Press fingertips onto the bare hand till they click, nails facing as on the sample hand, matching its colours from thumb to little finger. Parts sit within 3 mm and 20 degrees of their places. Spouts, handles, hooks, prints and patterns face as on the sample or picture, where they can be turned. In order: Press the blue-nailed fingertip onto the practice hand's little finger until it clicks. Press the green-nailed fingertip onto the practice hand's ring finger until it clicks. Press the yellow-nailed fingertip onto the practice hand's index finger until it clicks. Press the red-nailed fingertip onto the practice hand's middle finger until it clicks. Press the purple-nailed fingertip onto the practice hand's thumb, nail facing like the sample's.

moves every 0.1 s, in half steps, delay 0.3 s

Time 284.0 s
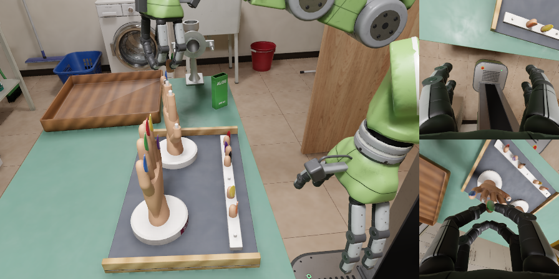C536 R475562403490599491562499422009t519489646i518515645m482505645r482496645e552531415 L548597324486599509478488597126t518574647i518426647m482426647r482574647e627569322

R503504499e501502498
Re501502498
hold
hold
hold
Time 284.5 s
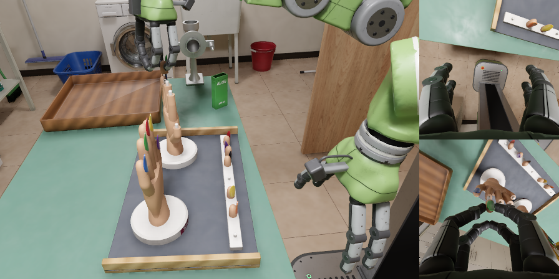C536 R472564403490599491562500422009t519489646i518515645m482505645r482496645e550531415 L548597324485599509478488597126t518574647i518426647m482426647r482574647e627569322

hold
hold
R503498499
R504498497
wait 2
R502498501
R502500501
R501506503
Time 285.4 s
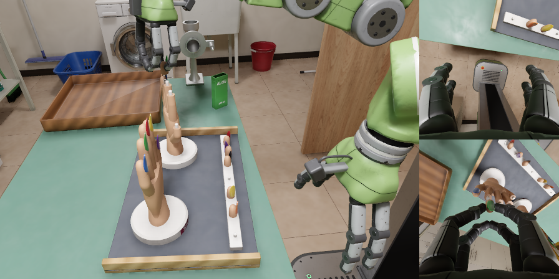C536 R473564403489599491562500422009t519489646i518515645m482505645r482496645e551531415 L548597324486599509478488597126t518574647i518426647m482426647r482574647e627569322

R498512503
R498514503501500498500
R502514501
R503512499
R503508499
R502506501
